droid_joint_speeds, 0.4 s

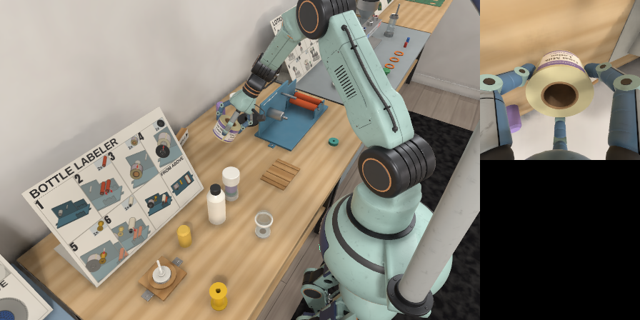R joints 46 41 99 54 41 -117, 468 -318 88, 44 24 -86, 76 42 50, 77, tips 0 -46 146, 39 23 146, -41 24 146. Torso joints 316. Base. Camera 199 614 844, 17 -71 -69, -97 -24 1

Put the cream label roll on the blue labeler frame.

[0.18, -0.14, 0.53, 0.92, 0.04, -0.51, 0.56, 0.000, 0.000, 0.000, 0.000, 0.000, 0.000, 0.000, 0.000, 0.000, 0.000, 0.000, 0.000, 0.000]
